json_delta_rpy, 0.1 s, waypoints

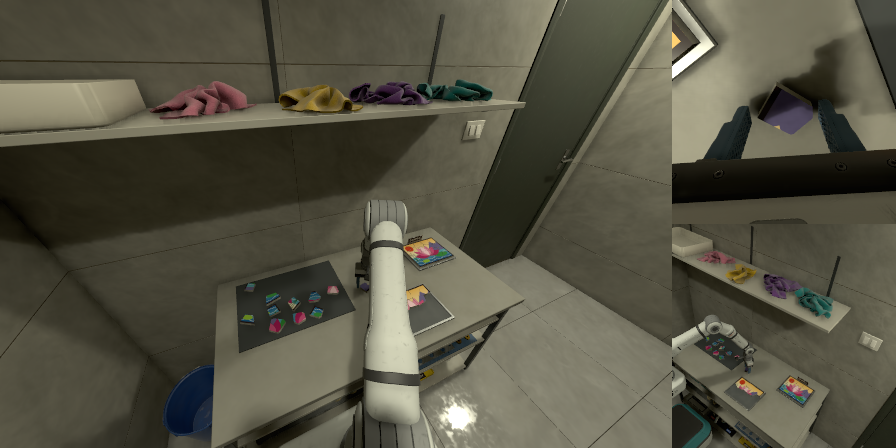R 585 -281 21, 0 0 -100, 48 88 0, 64. Base. Camera 6 115 824, 76 -32 -56, -39 -92 0

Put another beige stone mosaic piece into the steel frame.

{"arm": {"position": {"x": -0.2, "y": 0.1, "z": 0.5}, "rotation": {"roll": 0.0, "pitch": 0.0, "yaw": -0.5}, "grip": 0.44}, "base": {"forward": 0.1, "left": 0.0, "turn_left": 0.0}}
